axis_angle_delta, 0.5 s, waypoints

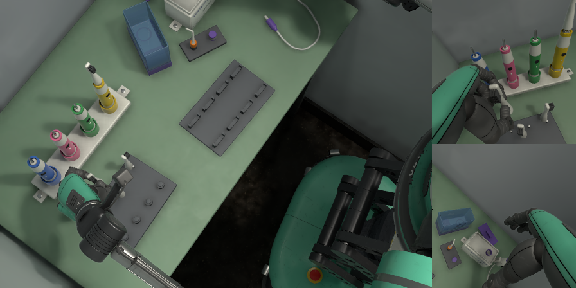R 574 -223 354, 0 0 -100, 100 0 0, 96, tips 15 -12 123, 21 106 124, 4 106 125, -13 107 122, -28 104 102. L 643 228 142, -2 -41 -91, -100 5 0, 1, tips 18 -34 106, 19 -57 108, 7 -44 65, -10 -41 58, -22 -41 52. Base. Camera 344 348 1309, 9 -24 -97, -91 -42 2

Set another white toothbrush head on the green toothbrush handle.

right position: 0.0 0.0 0.0
left position: 6.2 -5.9 7.6; rotation: 0.04 -0.08 1.00 4.6; gripper: 0.0; thumb: 0.1 -0.8 -0.4; index: 0.1 0.9 -0.5; middle: 0.0 -0.1 -0.2; ring: -0.1 -0.3 -0.2; little: 0.0 -0.1 -0.2
base: 0.0 0.0 0.0
